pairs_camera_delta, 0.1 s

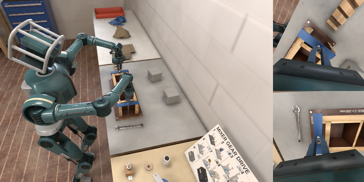R -63 68 1268, -1 74 68, -41 -62 67, 16. L -151 -199 1559, -1 73 68, 78 -42 47, 16. Base. Camera 1065, 1 -74 -68

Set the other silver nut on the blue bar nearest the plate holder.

R: position x=+0 y=+4 z=+3 grip=-16 | L: position x=-1 y=+4 z=+4 grip=-16 | base forward=+0 left=+0 turn_left=+0.0
